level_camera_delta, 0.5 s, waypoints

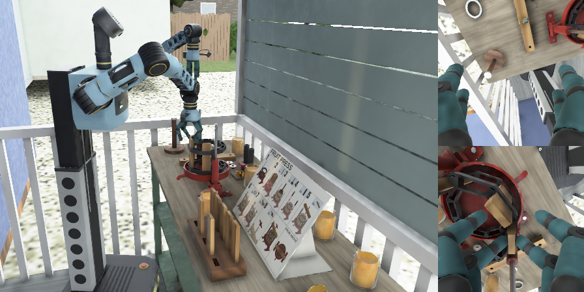R -115 520 1540, 0 100 0, -95 0 30, 57, tips 19 -36 131, 19 37 131, -19 13 130, -19 -11 129. L -124 306 1862, 0 100 0, -3 0 -100, 112, tips 19 66 131, 19 -66 131, -19 -66 131, -19 66 131. Base. Camera 742, 1 34 94, 100 -2 0

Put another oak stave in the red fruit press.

R500500500500500500507t500495500i500505500m500505500r500496500 L500500500 B500500500
